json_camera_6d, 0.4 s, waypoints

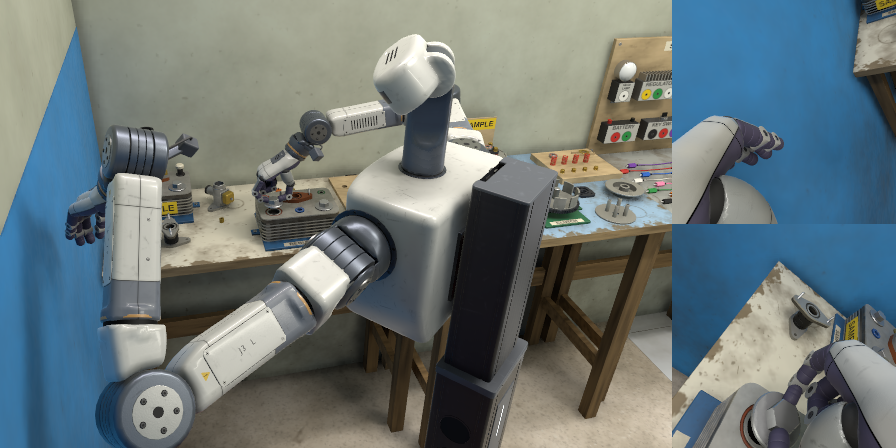R -161 -54 1576, -7 86 50, -97 7 -25, 10, tips 18 29 107, 18 63 108, 7 45 63, -10 43 55, -22 42 50. L -339 35 964, -3 85 52, 79 34 -51, 96, tips 15 12 123, 21 -106 124, 4 -106 125, -13 -107 122, -28 -104 102. Base. Camera 879, 3 -86 -52
{"right": {"position": [-0.161, -0.054, 1.576], "rotation": [0.251, 0.505, -0.826, -0.965, 0.069, -0.251], "gripper": 0.010, "thumb": [0.018, 0.029, 0.107], "index": [0.018, 0.063, 0.108], "middle": [0.007, 0.045, 0.063], "ring": [-0.010, 0.043, 0.055], "little": [-0.022, 0.042, 0.050]}, "left": {"position": [-0.339, 0.035, 0.964], "rotation": [0.610, -0.396, 0.686, 0.792, 0.339, -0.508], "gripper": 0.096, "thumb": [0.015, 0.012, 0.123], "index": [0.021, -0.106, 0.124], "middle": [0.004, -0.106, 0.125], "ring": [-0.013, -0.107, 0.122], "little": [-0.028, -0.104, 0.102]}, "base": [0.000, 0.000, 0.000]}

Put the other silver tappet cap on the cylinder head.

{"right": {"position": [-0.161, -0.045, 1.581], "rotation": [0.251, 0.505, -0.825, -0.965, 0.067, -0.253], "gripper": 0.000, "thumb": [0.018, 0.034, 0.104], "index": [0.020, 0.055, 0.104], "middle": [0.007, 0.045, 0.062], "ring": [-0.010, 0.042, 0.056], "little": [-0.021, 0.042, 0.050]}, "left": {"position": [-0.339, 0.035, 0.964], "rotation": [0.610, -0.396, 0.686, 0.792, 0.340, -0.507], "gripper": 0.096, "thumb": [0.015, 0.012, 0.123], "index": [0.021, -0.106, 0.124], "middle": [0.004, -0.106, 0.125], "ring": [-0.013, -0.107, 0.122], "little": [-0.028, -0.104, 0.102]}, "base": [0.000, 0.000, 0.000]}
